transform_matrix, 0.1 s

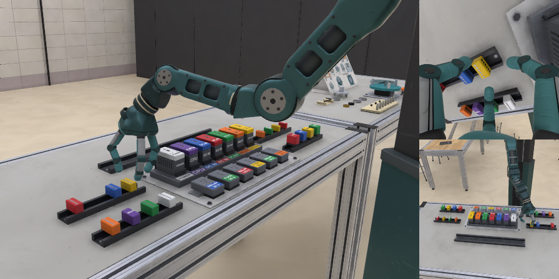R 405 438 862, -7 12 -99, -44 -90 -8, 64, tips 0 -41 153, 35 20 152, -35 20 153. Base. Camera -532 512 1245, 91 -26 -31, -27 -96 2
matrix: 0.896 -0.437 -0.074 0.405 -0.427 -0.896 0.119 0.438 -0.119 -0.075 -0.990 0.862; gripper: 0.064; thumb: 0.000 -0.041 0.153; index: 0.035 0.020 0.152; middle: -0.035 0.020 0.153
base: 0.000 0.000 0.000

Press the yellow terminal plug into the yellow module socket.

matrix: 0.896 -0.437 -0.076 0.405 -0.428 -0.897 0.112 0.439 -0.117 -0.068 -0.991 0.862; middle: -0.036 0.020 0.153
